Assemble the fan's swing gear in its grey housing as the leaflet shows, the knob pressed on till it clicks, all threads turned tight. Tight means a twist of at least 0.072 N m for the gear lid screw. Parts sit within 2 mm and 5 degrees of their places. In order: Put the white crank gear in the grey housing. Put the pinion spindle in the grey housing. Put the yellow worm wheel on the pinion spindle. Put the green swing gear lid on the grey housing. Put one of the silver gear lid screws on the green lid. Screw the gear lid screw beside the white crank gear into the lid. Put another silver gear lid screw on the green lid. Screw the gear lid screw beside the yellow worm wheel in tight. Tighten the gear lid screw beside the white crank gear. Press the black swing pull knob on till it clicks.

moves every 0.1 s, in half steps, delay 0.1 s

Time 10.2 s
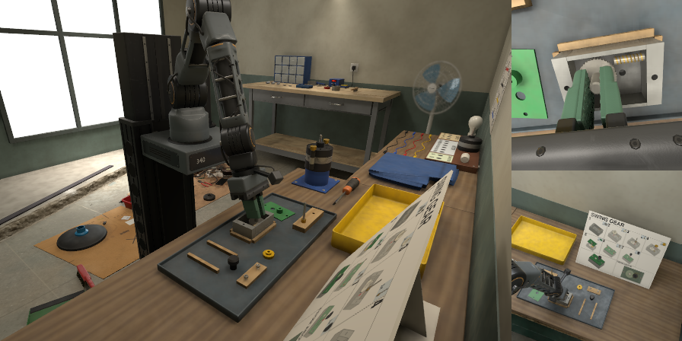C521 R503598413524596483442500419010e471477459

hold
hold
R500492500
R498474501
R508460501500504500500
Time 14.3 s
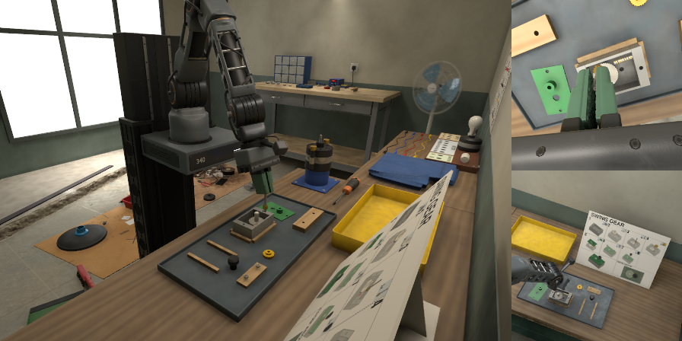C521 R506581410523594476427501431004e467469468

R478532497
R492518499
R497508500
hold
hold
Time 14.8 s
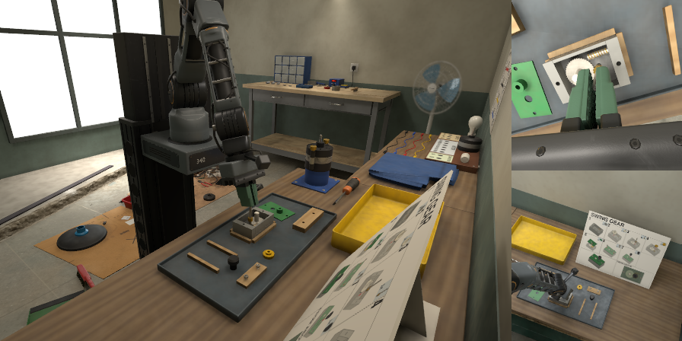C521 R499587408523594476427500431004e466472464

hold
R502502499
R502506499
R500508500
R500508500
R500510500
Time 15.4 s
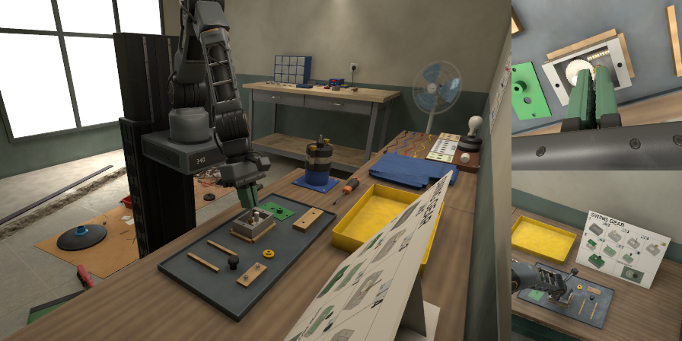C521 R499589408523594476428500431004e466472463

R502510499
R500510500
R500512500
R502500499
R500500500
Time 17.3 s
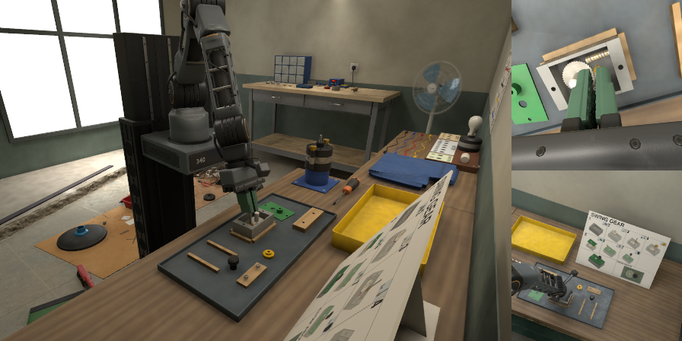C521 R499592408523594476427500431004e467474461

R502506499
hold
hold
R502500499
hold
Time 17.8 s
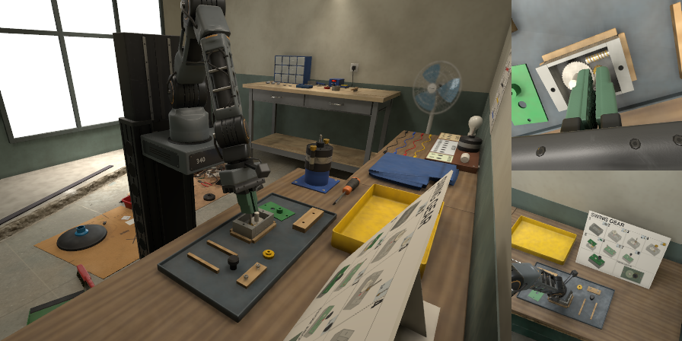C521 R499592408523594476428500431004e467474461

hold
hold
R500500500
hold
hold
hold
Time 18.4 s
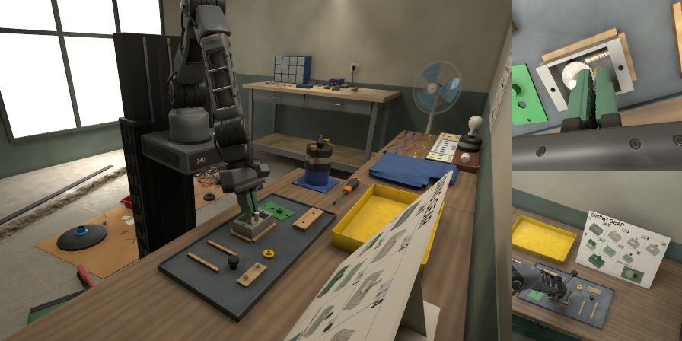C521 R499592408523594476428500431004e467474461

R500500500500500500511
hold
hold
hold
hold
R502486499
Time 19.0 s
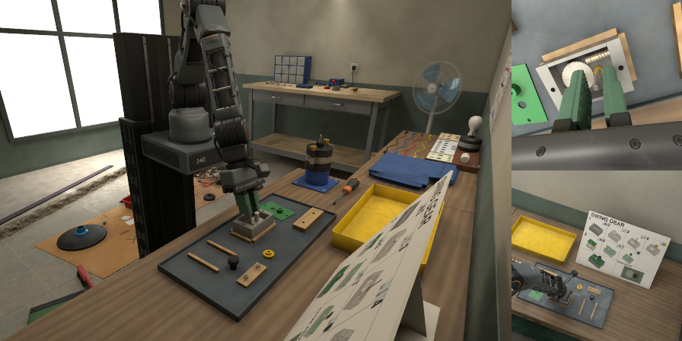C521 R499592408523594476428500431015e467474461

R502468499504502502500
R506462488509508506500
R513464470513512510505
R521488447515516514500
R527516430519520516500
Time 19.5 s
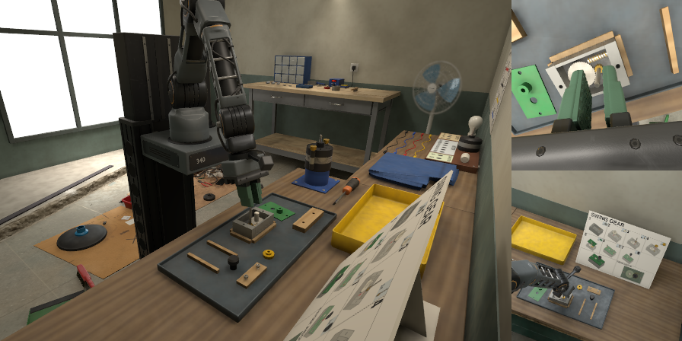C521 R501584404516597481423501436016e468474461

R533540423519520516500
R532552429521520514500
R525550449518518511500
R514540469513512508500
R506522485508508504500
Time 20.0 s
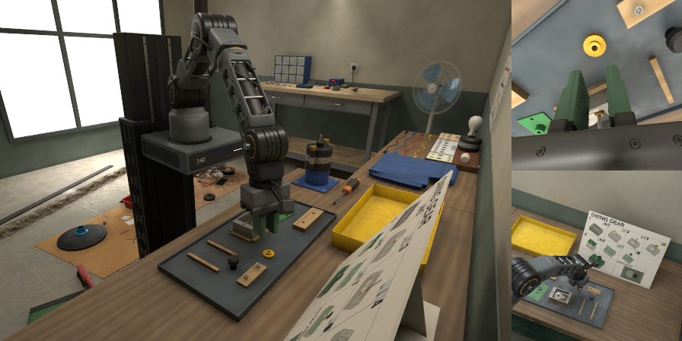C521 R508594387502600497414500449020e476493448

R502508496
hold
hold
R502514499
R503528498
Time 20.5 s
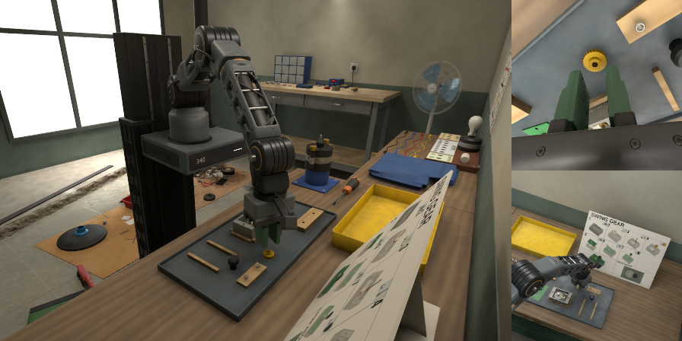C521 R509597385500600500412500453020e477498446

R503532498
R502528499500500500488
R500516500
hold
R500500500
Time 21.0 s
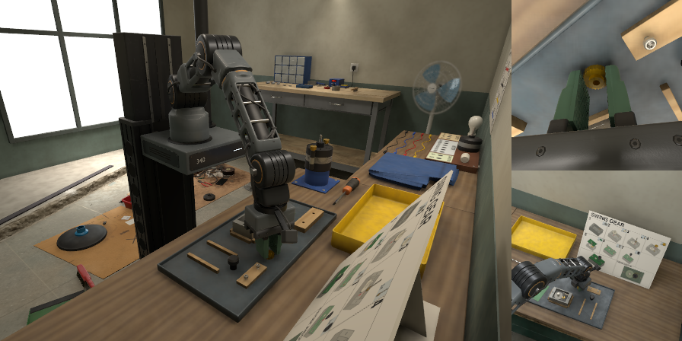C521 R510604385500600501412500453014e478503444

hold
hold
R500498500499502498495
R498484504499512498504
R494468512500526500500
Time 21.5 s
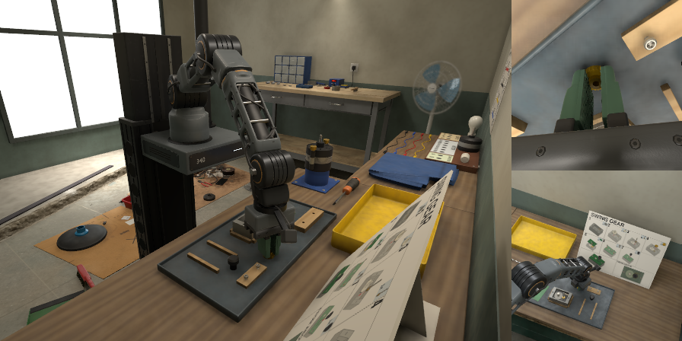C521 R510604385500600500411500454012e478503444

R488446531501548502500
R480430550500564500500
R473426565500572500500
R471432572502574499500
R471452572503572500500
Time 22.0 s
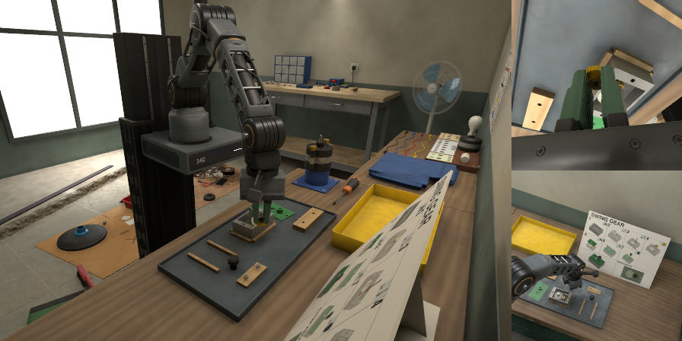C521 R504586399501600499401501513012e472481456

R473474565503566500500
R482500543501552502500
R493516520500536500500
R499516506500518500500
R500506500500506500500
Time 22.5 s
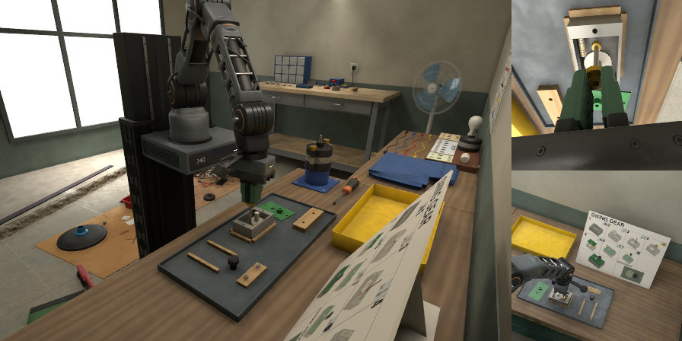C521 R500585409500600500415500552012e470476461

hold
hold
R500502500
R499504498
R499508498
R499510498
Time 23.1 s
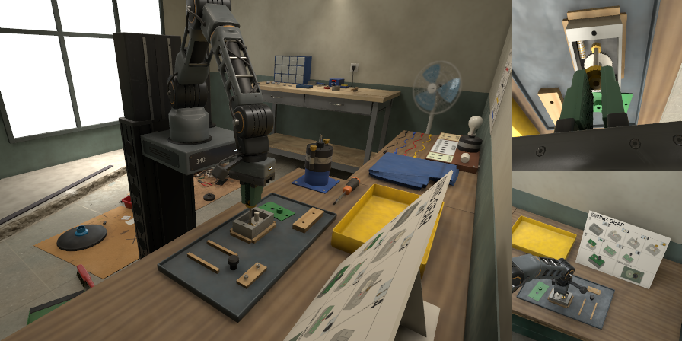C521 R500586409500600500415500552012e470476461

R500510500
R500510500
R500510500
R500510500
R500510500
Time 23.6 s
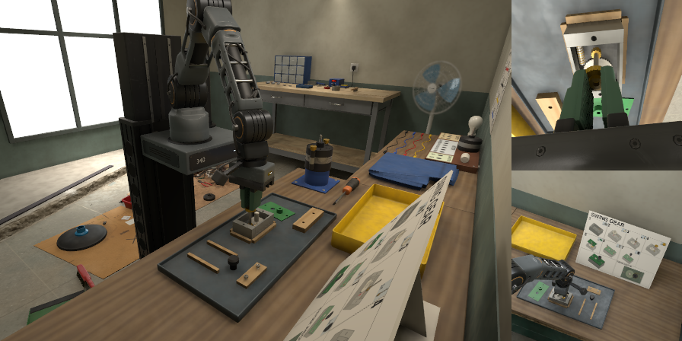C521 R500589409500600500415500552012e471478459

R500512500
R500512500
R500510500
R500510500
R500510500
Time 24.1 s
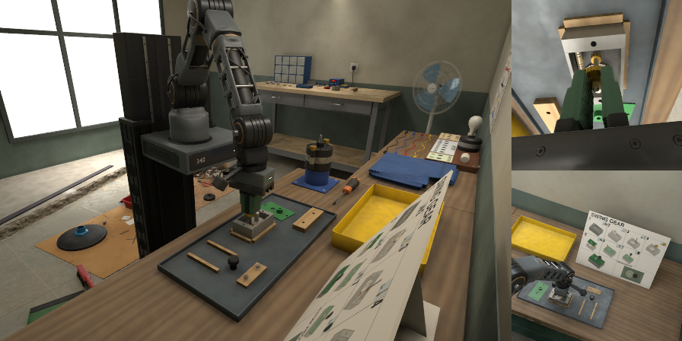C521 R500592409500600500415500552012e472479458

R500510500
R500510500
R500512500
R500512500
R500510500
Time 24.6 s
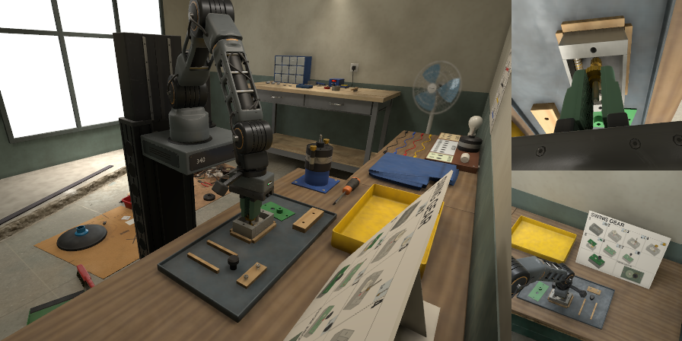C521 R500595409500600500415500552012e472481457

R500510500
R500510500
R500510500
R500510500
R500510500
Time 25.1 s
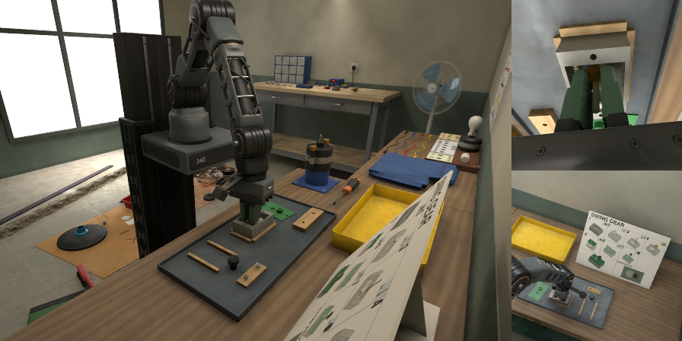C521 R500597409500600500415500552012e473482456

R500508500
hold
hold
R500500500
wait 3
R500500500500500500510
R500500500500500500505
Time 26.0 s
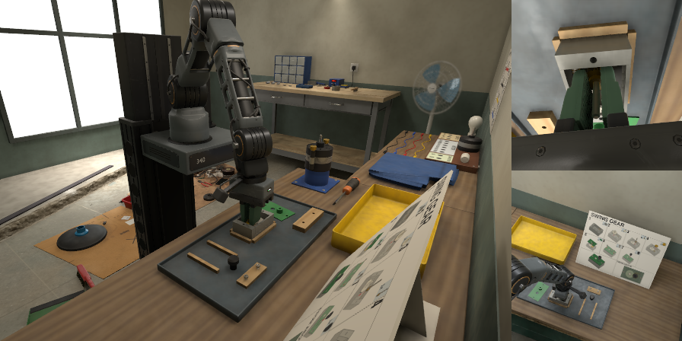C521 R500598408500600500415500552012e473483455

hold
hold
R500494500
R500482500
R498462501
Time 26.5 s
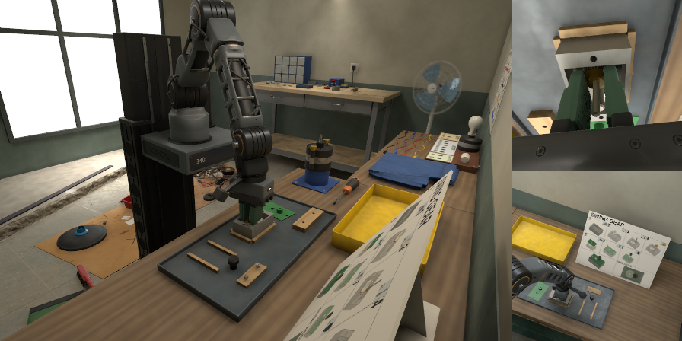C521 R500597408500600500415500552017e473483455

R500436503500502500500
R505426506
R515436516500504500500
R528460531502508499513
R543490548503510500500
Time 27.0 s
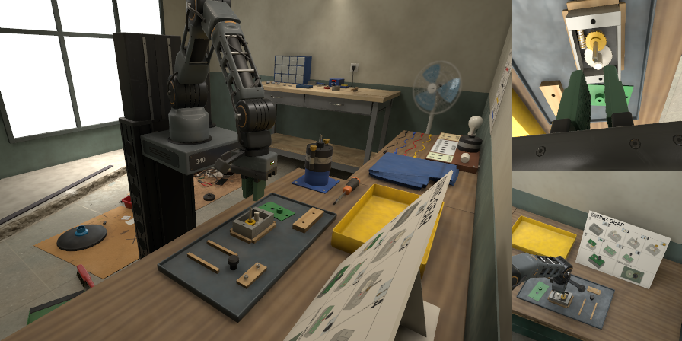C521 R502582411500600499416501555017e470474463

R551516559500510500500
R555538564500508500500
R551550562500508500500
R545554554500510500500
R538550544502508499500
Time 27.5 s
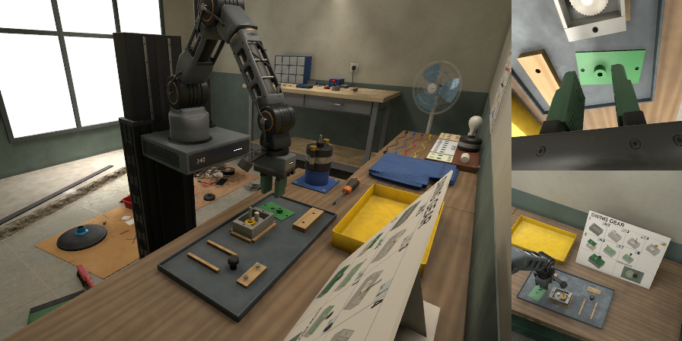C521 R515589427500600500421500562030e478474468

R526538528502506499500
R514526515
R505512506500502500500
hold
hold
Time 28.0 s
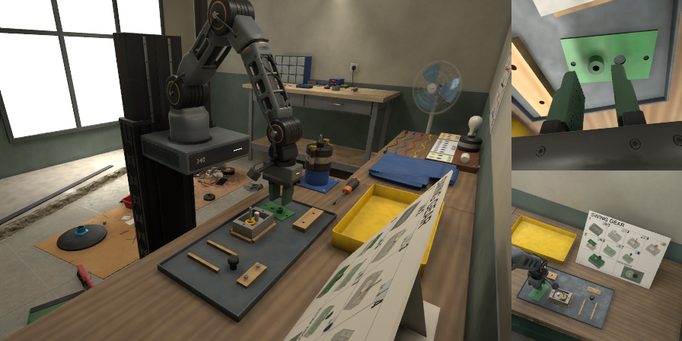C521 R520597433500600500424500565030e484479468

R499514498
R498528497
R499532498
R500526497499500498481
R500516500
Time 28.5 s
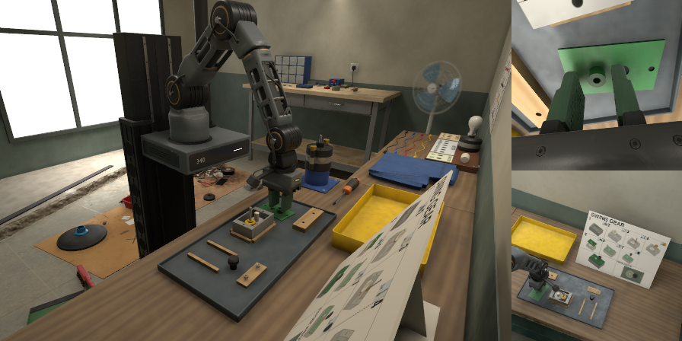C521 R520603432500600500424500565030e487483465

hold
hold
hold
hold
hold
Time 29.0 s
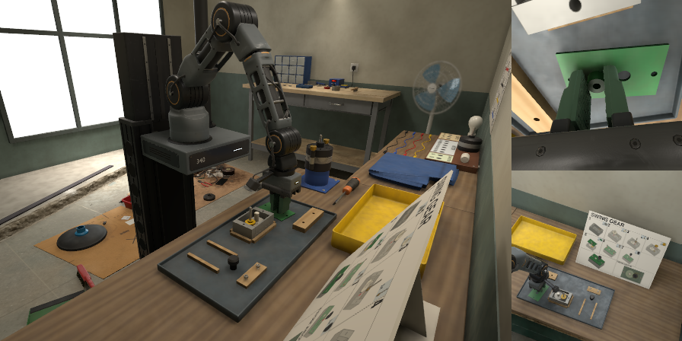C521 R520603432500600500424500565017e487483465

hold
R500496500500500500493
R500480500500506500500
R498460497500518500500
R488440487500544500500
R477430472501568502500
